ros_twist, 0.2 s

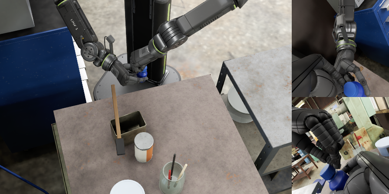R 433 258 305, -52 81 -29, 84 54 2, 13, tips 11 20 104, 14 52 105, 5 39 51, -8 36 47, -19 35 42. L 442 247 347, 1 0 -100, -49 87 -1, 0, tips 9 -41 102, 14 -48 105, 5 -37 62, -8 -34 55, -18 -33 50. Camera 1146 614 1349, -50 -25 -83, -45 89 1

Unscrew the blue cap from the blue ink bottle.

right_twist: {linear: {x: 0.000, y: 0.000, z: 0.000}, angular: {x: 0.00, y: 0.00, z: 0.00}}
right_gripper: {position: 0.000}
right_thumb: {thumb_x: 0.007, thumb_y: 0.002, thumb_z: -0.001}
right_index: {index_x: -0.002, index_y: 0.007, index_z: 0.003}
right_middle: {middle_x: 0.000, middle_y: 0.000, middle_z: 0.000}
right_ring: {ring_x: 0.000, ring_y: 0.000, ring_z: 0.000}
right_little: {little_x: 0.000, little_y: 0.000, little_z: 0.000}
left_twist: {linear: {x: 0.018, y: -0.009, z: 0.036}, angular: {x: 0.00, y: 0.00, z: 0.00}}
left_gripper: {position: 0.000}
left_thumb: {thumb_x: 0.001, thumb_y: 0.055, thumb_z: 0.011}
left_index: {index_x: -0.006, index_y: -0.037, index_z: 0.012}
left_middle: {middle_x: 0.000, middle_y: 0.000, middle_z: 0.007}
left_ring: {ring_x: 0.000, ring_y: 0.000, ring_z: 0.000}
left_little: {little_x: 0.000, little_y: 0.000, little_z: 0.007}
